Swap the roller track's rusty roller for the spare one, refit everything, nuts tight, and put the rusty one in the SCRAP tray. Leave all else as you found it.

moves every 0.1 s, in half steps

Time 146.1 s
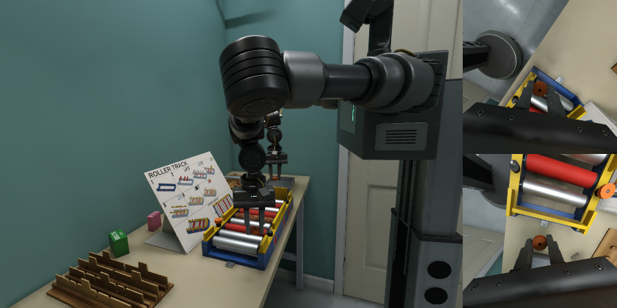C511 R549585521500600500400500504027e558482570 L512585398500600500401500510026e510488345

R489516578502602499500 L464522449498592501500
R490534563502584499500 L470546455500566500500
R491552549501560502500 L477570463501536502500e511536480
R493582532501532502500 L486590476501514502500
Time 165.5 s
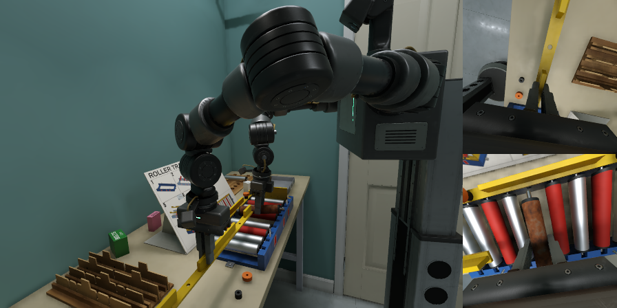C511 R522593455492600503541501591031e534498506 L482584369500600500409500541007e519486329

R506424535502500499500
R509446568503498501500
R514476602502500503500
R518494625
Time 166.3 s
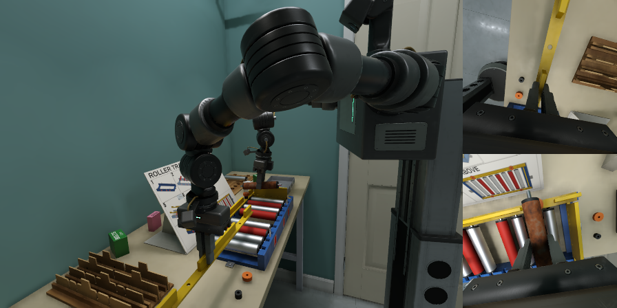C511 R528584497488599505541500591031e541486543 L482584369500600500409500541007e519486329

R518498633503500505500e561492619
R513500633e571496616
R504498633502500503500e579496611
R487498631503500505500e582496600
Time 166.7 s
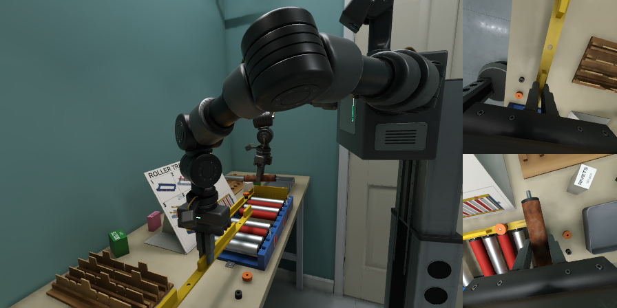C511 R530584523485599506540500591031e555485566 L482584369500600500409500541007e519486329

R469498628503500505500e577494583
R450498623503500505500
R436498614
R429498614502500503500
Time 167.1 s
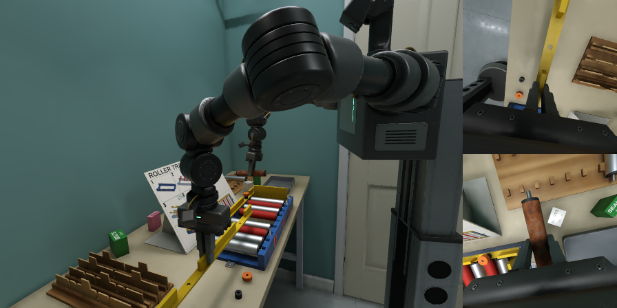C511 R520584548482598507540500591031e568485580 L483584369500600500409500541007e519486329

R427498615503500505500
R428498612503500505500
R428498612503500505500e500502500
R428498612503500505500e488504491
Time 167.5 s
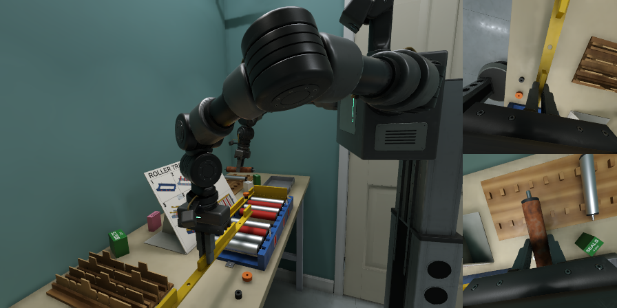C511 R505584571480598509540500591031e571486582 L482584369500600500409500541007e519486329

R429500609503500505500e479510484
R435512599503500505500
R444526584
R458554560502500503500
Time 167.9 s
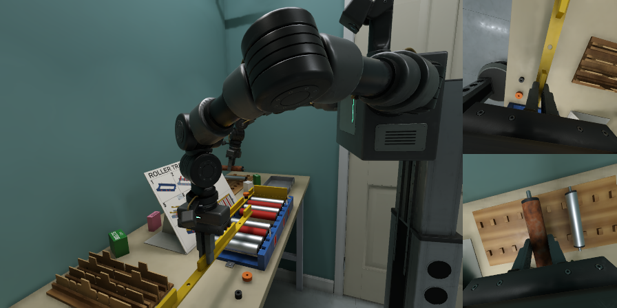C511 R493587591477597510540500592031e566491578 L482584369500600500409500541007e519486329

R476576534
R489578513
R496562500
R500534496
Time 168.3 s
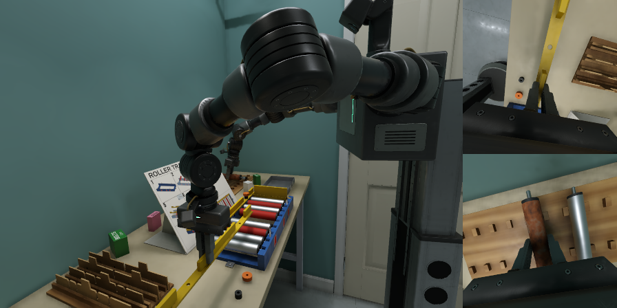C511 R491602594477597510540500592031e561503572 L482584369500600500409500541007e519486329

hold
hold
hold
hold
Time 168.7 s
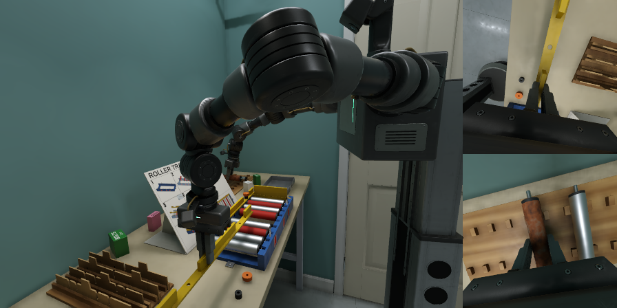C511 R491602594476597510540500592031e560504572 L482584369500600500409500541007e519486329

R500520500
R500540500
R500544500
R497530499
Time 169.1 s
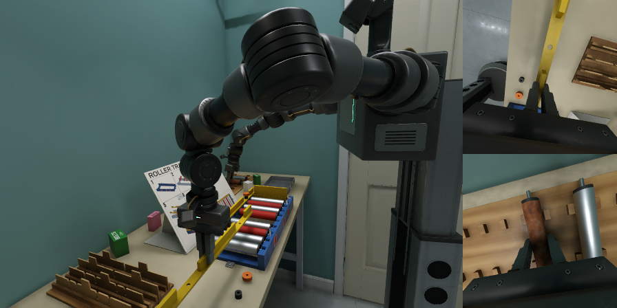C511 R491609594477597510540500592031e559509569 L482584369500600500409500541007e519486329

R500514500
hold
hold
hold
R500502500500500500513
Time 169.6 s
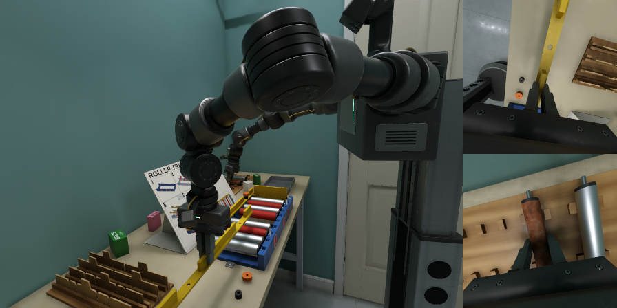C511 R491610594477597510540500592031e559511568 L482584369500600500409500541007e519486329

hold
hold
hold
R500498500
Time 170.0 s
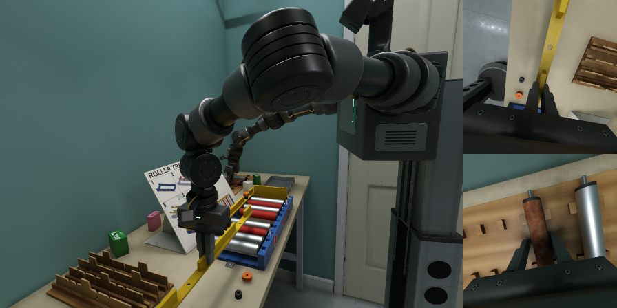C511 R491610594477597510540500592044e558511568 L482584369500600500409500541007e519486329

R500490500
R500478500
R500460500
R502448503500500500506
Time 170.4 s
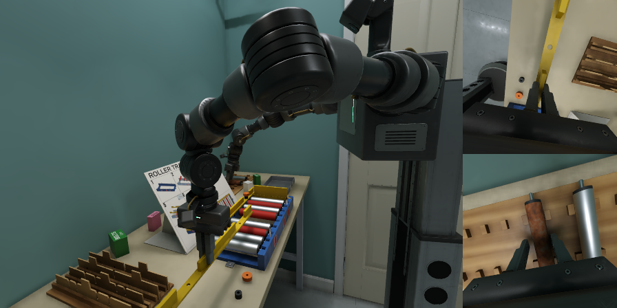C511 R491606594477597510540500592044e559508570 L482584369500600500409500541007e519486329

R508450518
R516458537
R532478569
R541496589
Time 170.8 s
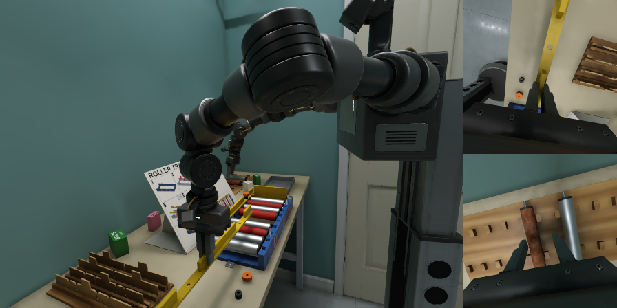C511 R494598601477597510540500592050e563502575 L482584369500600500409500541007e519486329

R539506586
R529506564
R514502533e506516499
hold
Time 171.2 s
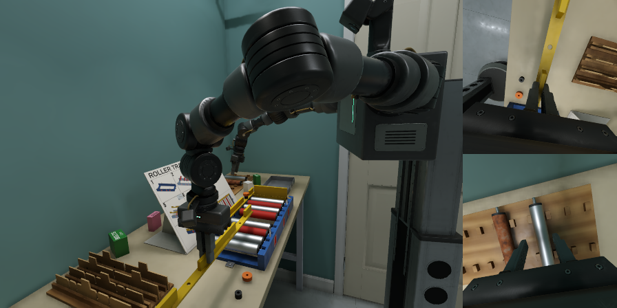C511 R500599615477597510540500592050e566505577 L483584369500600500409500541007e519486329

hold
hold
hold
R501500502
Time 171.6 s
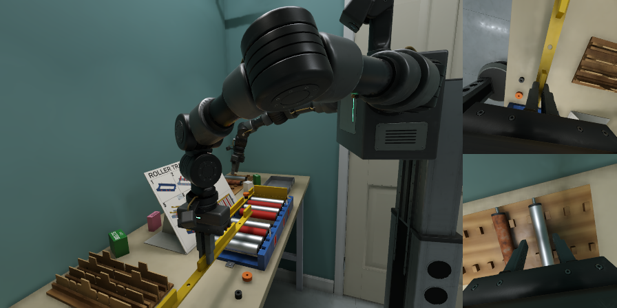C511 R500599614477597510540500592050e566506576 L482584369500600500409500541007e519486329

hold
hold
R501516502500500500494
R502532503
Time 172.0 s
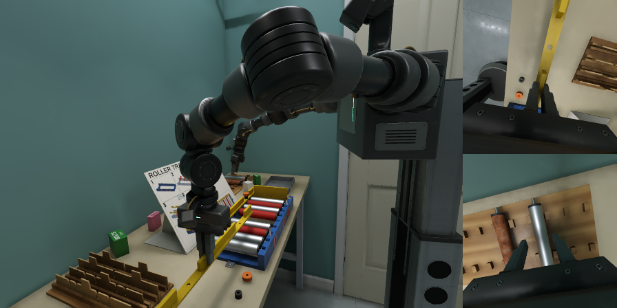C511 R500600615477597510540500592050e565507576 L482584369500600500409500541007e519486329

R504546502
R501548502
R500540500
R500524500
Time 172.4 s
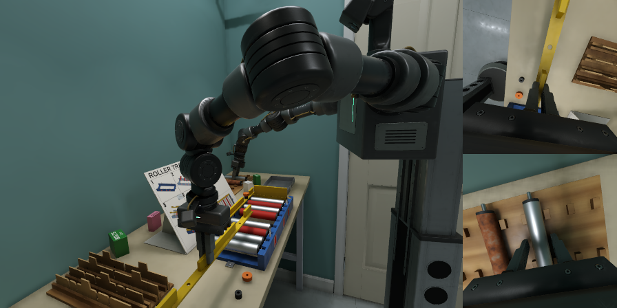C511 R500609615477597510540500592044e563516571 L482584369500600500409500541007e519486329

R501510502
hold
R500500500
hold
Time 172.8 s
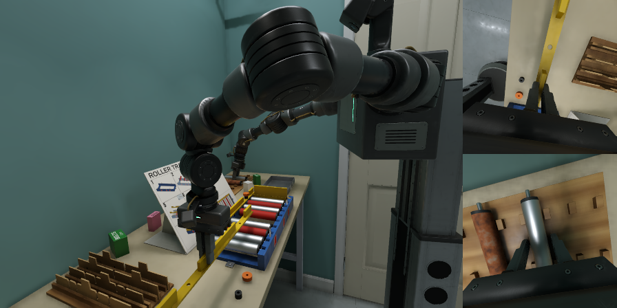C511 R501610615477597510540500592044e562517570 L482584369500600500409500541007e519486329

R500498500500500500472
hold
hold
hold
hold
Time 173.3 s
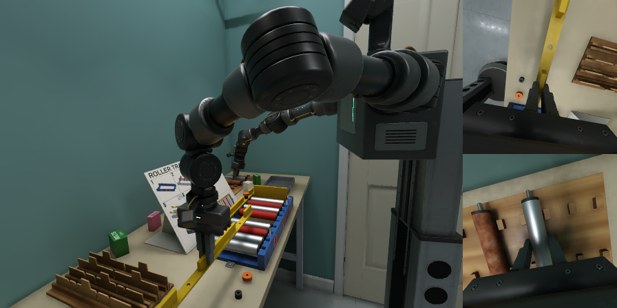C511 R501610615477597510540500592031e562517570 L482584369500600500409500541007e519486329

hold
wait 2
R500480500
R500454500
R500418500
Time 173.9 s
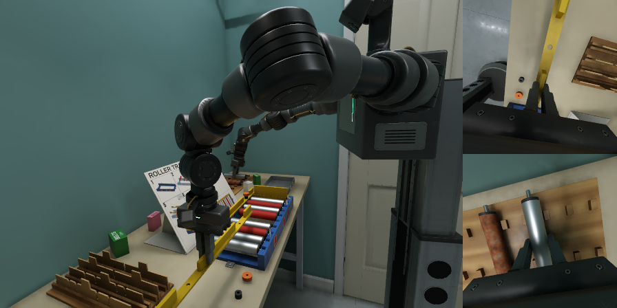C511 R500605615477597510540500592031e563513573 L482584369500600500409500541007e519486329

R505394493
R514390472
R526408444
R539444416499500498500
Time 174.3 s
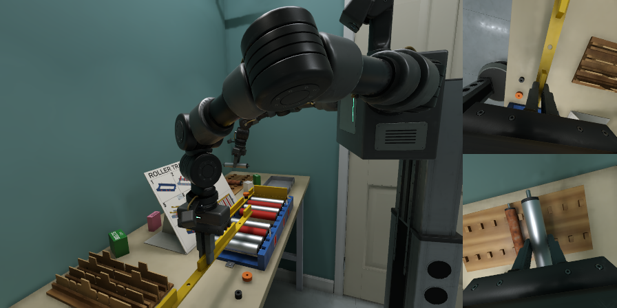C511 R504585608476597511540500591031e573495584 L482584369500600500409500541007e519486329

R548474394498500497500
R553494383497500495500
R554498377
R556500376497500495500e514490508 Le500500500
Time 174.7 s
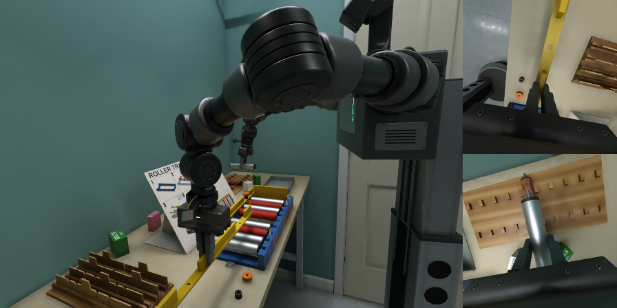C511 R514584585478597510540500591031e582490590 L482584369500600500409500541007e519486329

R554500377e500490500 L502498499e502500499
R554500377497500495500 Le499496503
R555502379
R553498378497500495500
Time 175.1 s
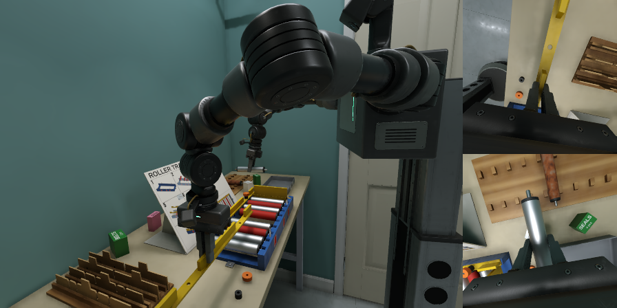C511 R524583561481598509540500591031e581488589 L483584369500600500409500541007e518485329

R555504379
R550500377497500495500
R546500375
R532500374498500497500
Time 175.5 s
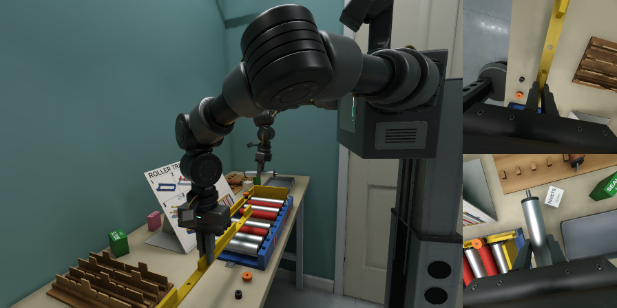C511 R534584536483598507540500591031e570489582 L483584369500600500409500541007e518485329

R518500370497500495500e407498413
R500500371e400490393
R489498371497500495500e406478379
R480498368e416484373
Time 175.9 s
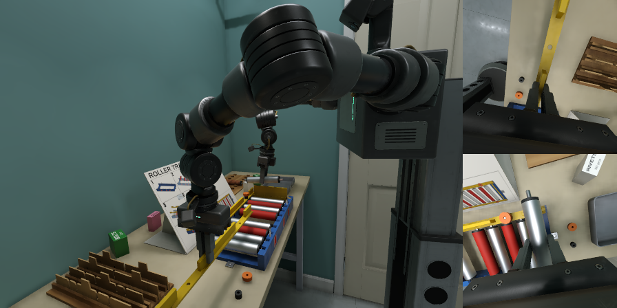C511 R533584510486599506541500591031e551487562 L482584369500600500409500541007e518485329

R478498372498500497500e432494380
R476496373498500497500e444502385
R477498375497500495500e453504382
R476500373
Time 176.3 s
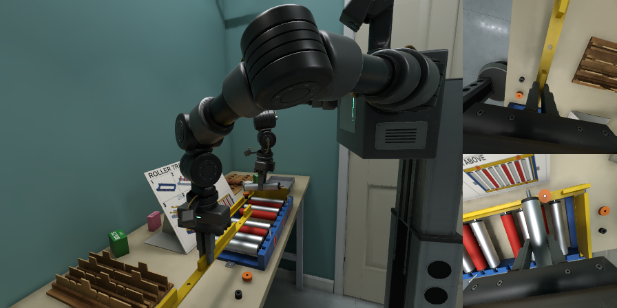C511 R528584485489599505541500591031e539487537 L483584369500600500409500541007e518485329

R476500373498500497500
R477500375498500497500e479502386
R480502385498500497500e487498392
R485512412e493506414
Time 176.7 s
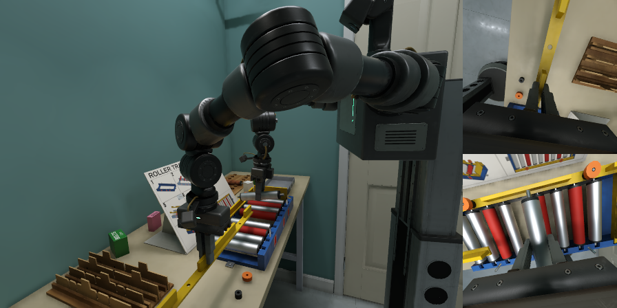C511 R523585460492600504541499591031e534488514 L482584369500600500409500541007e519486329

R490528441
R496552472
R500570491
R498560501
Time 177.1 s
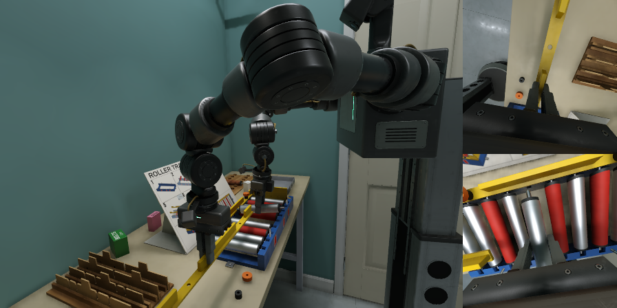C511 R522596455492600504541500591031e534496504 L483584369500600500409500541007e518485329

R498540501
R501518502
hold
hold
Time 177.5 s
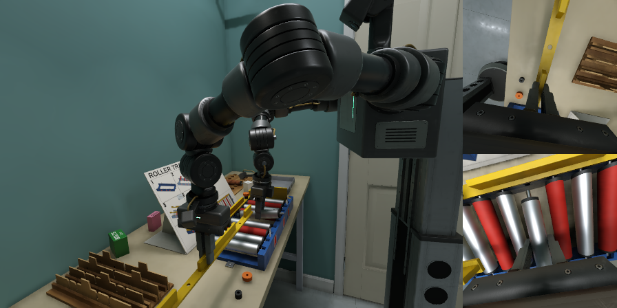C511 R522599455492600504541500591031e534500504 L483584369500600500409500541007e518485329

R500498500
hold
hold
hold
R501500502
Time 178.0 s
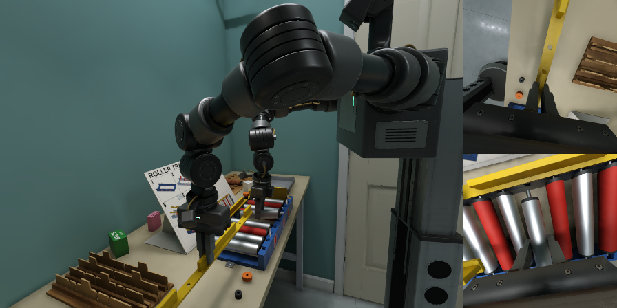C511 R522599455492600504541500591031e534500504 L483584369500600500409500541007e518485329

R498504504
R494506506
R491506505
R491504505
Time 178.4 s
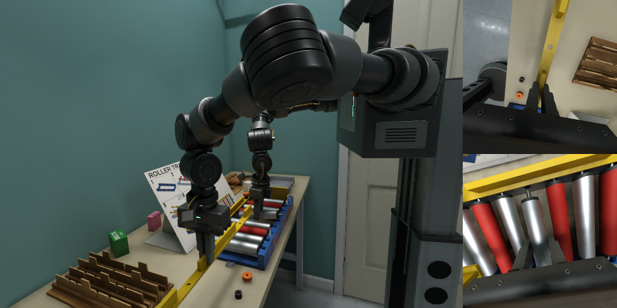C511 R520601455492600504541500591031e534501504 L482584369500600500409500541007e518485329

R490500503
R490498506
R490498506
R488500507
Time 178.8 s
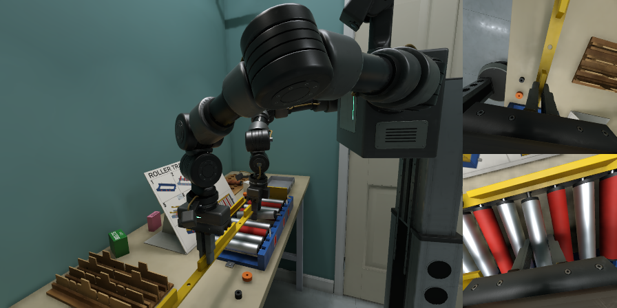C511 R518601456492600504541500591031e534501505 L483584369500600500409500541007e518485329

R490502503501500502500
R495506503501500506500
R500508500503500510500
R500508500504500511500
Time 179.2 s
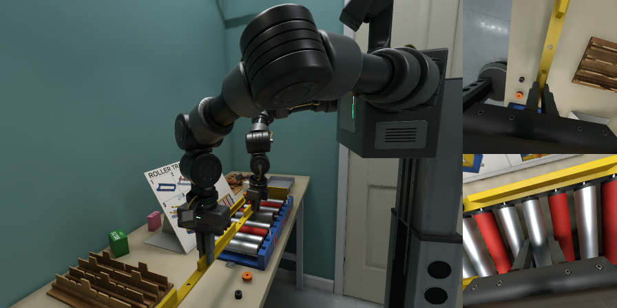C511 R517602457487599505541500591031e534501504 L482584369500600500409500541007e518485329

R502510499504500511500
R500510500504500511500
R500510500506498510500
R500510500507498512500
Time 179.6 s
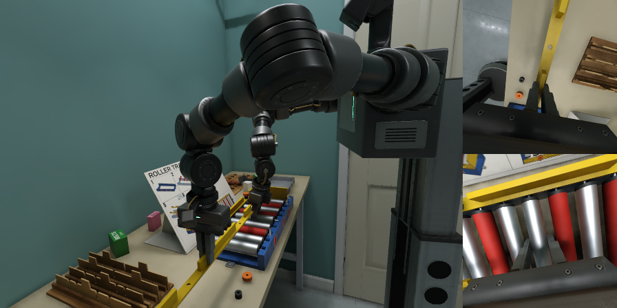C511 R517605457480598509541500591031e535503501 L483584369500600500409500541007e518485329

R500508500503498510500
R502502499500500504500
hold
R500498500
hold
R500500500500500500510
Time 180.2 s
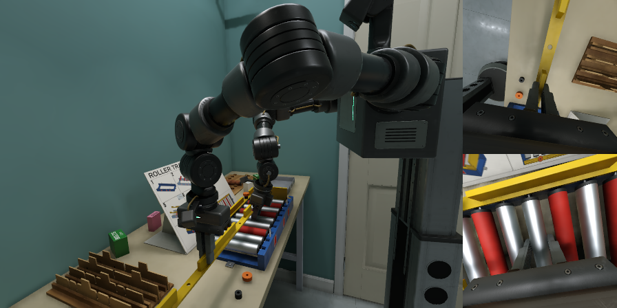C511 R517606457477597510541500591031e535504500 L483584369500600500409500541007e518485329

R500500500500500500506
hold
hold
R500498500
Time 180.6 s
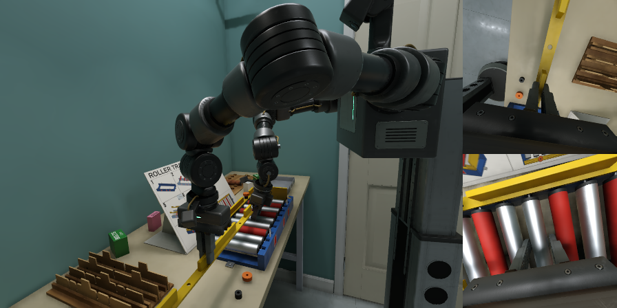C511 R517606457477597510541500591037e535504500 L483584369500600500409500541007e518485329

R500488500
R501474502
R501452502
R504436502500500500497 L502498503
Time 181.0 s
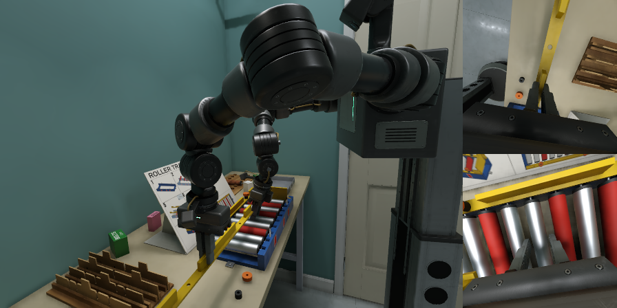C511 R517601457477597510541500591037e534500501 L483584369500600500409500541007e518485329

R508420514 L513498518
R519416529499500498500e496430534 L527498535e496500505
R535436558499500494500e499426558 L547498563e489502520
R551466586497500490500e503442579 L565498585e480502534
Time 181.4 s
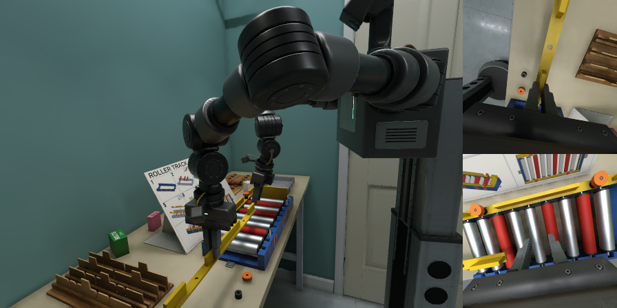C511 R520586462478597510541500591034e534487507 L487584375500600500409500541007e517485331

R562488605496500489500e509466601 L574498603e472502548
R567498609496500489500e515486611 L576496606e467504560
R568504611496500489500e522498616 L577498603e465506573
R567502609496500489500e531508627 L577498603e466506582
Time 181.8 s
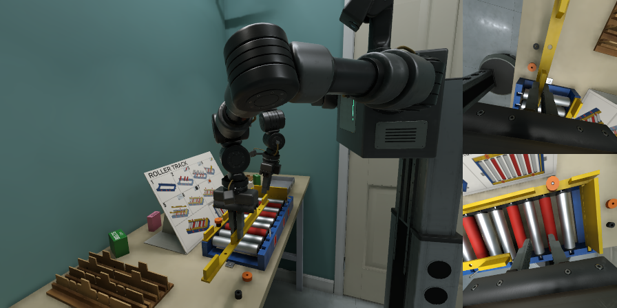C511 R533584483485599507540500591034e537483529 L502584396499600500409499541007e511486343

R568502608496500489500e542512630 L579500602e465506591
R568500608496500489500 L579498602
R567500609496500489500 L577496603
R566500608496500489500 L577498603
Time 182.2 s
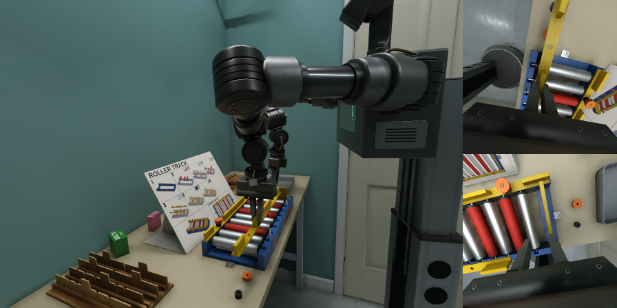C511 R547584505492600503540500591034e547485555 L518584416499600500409499540007e505488364

R564502604496500489500 L575500600
R562500596497500490500 L571500593e496506622
R549500578498500492500 L555504572e501508596
R534498552499500494500 L538510547e504512564
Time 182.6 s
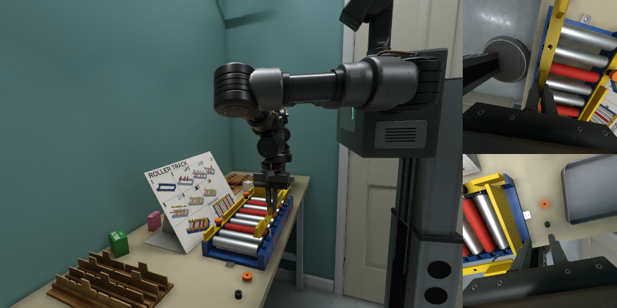C511 R559584524499600500540501591034e564486577 L532584434499600500409500541007e503490388

R517500525 L520524523e505520536
L508530509e503526517
R499500498 L501524502
L500508500502500499500
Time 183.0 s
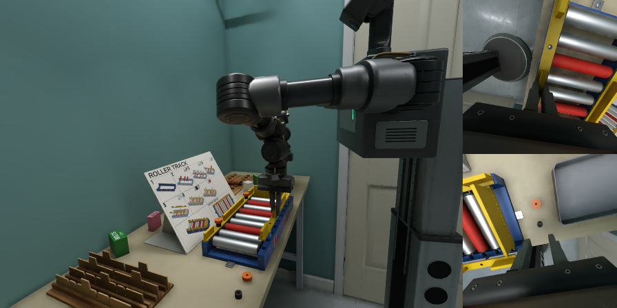C511 R561584527500600500540500591034e568486580 L535589438500600500409500541007e504494393

hold
hold
hold
hold
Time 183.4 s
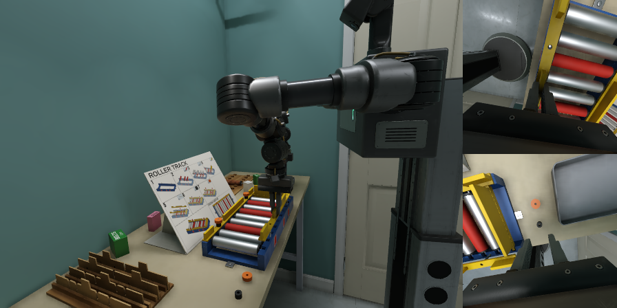C511 R561585528500600500540500591034e568486580 L535589438500600500409500541007e504494392

hold
hold
hold
L500500500
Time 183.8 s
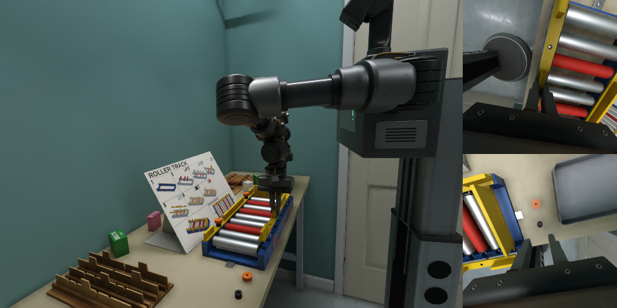C511 R561584528500600500540500591034e568486580 L535589438500600500409500541007e504494392

L500504500
L500508500
L500510500
L500512500
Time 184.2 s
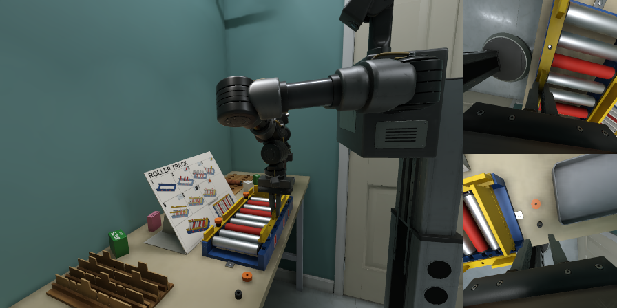C511 R561584528500600500540500591034e568486580 L534591438500600500409500541007e504496392

L502512499
L502512499
L500510500
L500510500
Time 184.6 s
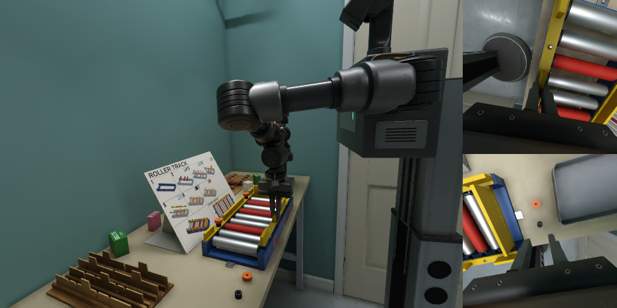C511 R561584528500600500540500591034e568486580 L535593438500600500409500541007e504498392

L500510500
L500512500
L500512500
L500510500
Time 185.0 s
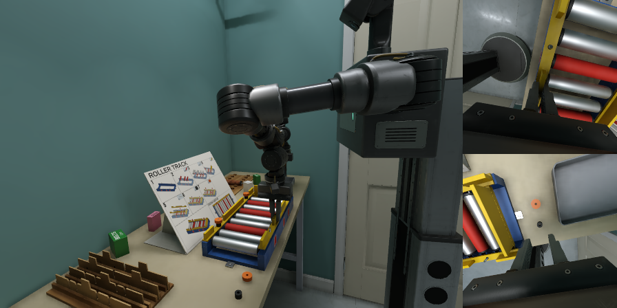C511 R561584528500600500540500591034e568486580 L535596438500600500409500541007e504500392

L500510500
L500510500
L502512499
L502508499
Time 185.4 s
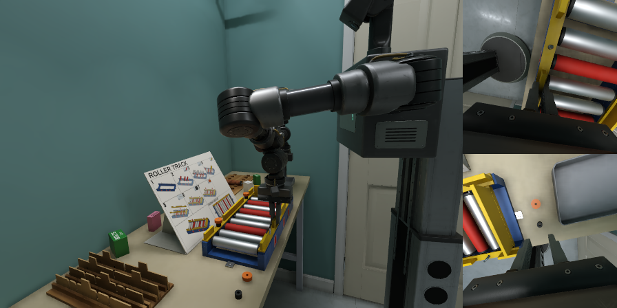C511 R561584528500600500540500591034e568486580 L534598438500600500409500541007e505502392

hold
hold
L500500500498500501518
hold
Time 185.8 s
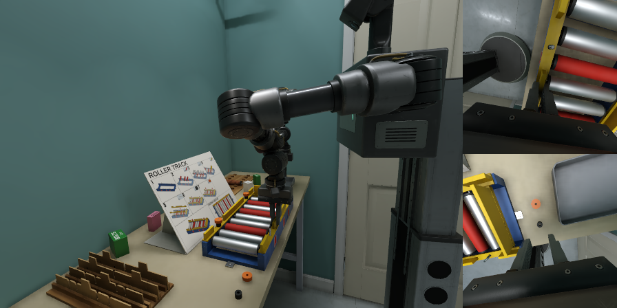C511 R561584527500600500540500591034e568486580 L535599438500600500409500541010e505503392

hold
hold
L500498500500500500500
L500478500
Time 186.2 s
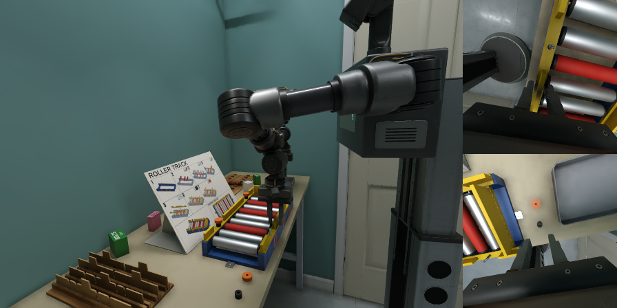C511 R561585528500600500540500591034e568486580 L535598438500600500409500541025e505502393

L499452498500500500509
L493432488500508500500
L486430471500520500500
L469452442500542500500e493444428
